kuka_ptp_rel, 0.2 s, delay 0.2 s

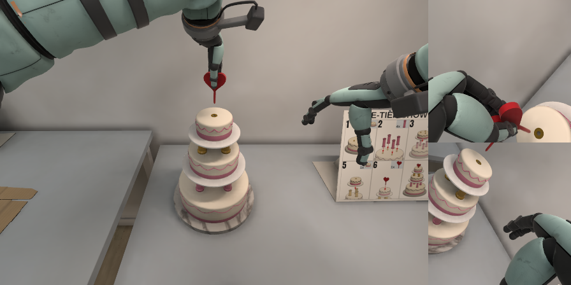R joints 92 83 -41 122 122 -102 76, 477 -201 361, 0 -1 -100, 94 35 0, 81, tips 13 -18 99, 18 98 99, 3 98 101. L joints 125 37 -73 69 112 -102 87, 620 -1 407, -1 0 -100, -100 8 1, 3, tips 13 -29 104, 18 -44 106, 4 -46 105. Torso joints 162. Base. Head 0 25. Camera 211 -1 566, 78 0 -62, 0 -100 0

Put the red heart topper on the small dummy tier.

R: PTP_REL {A1 -0.06, A2 0.03, A3 0.03, A4 -0.01, A5 -0.01, A6 0.05, A7 -0.07}
L: PTP_REL {A1 -0.13, A2 -0.20, A3 -0.36, A4 -0.02, A5 -0.18, A6 -0.01, A7 0.96}
L: GRIP(0.0)
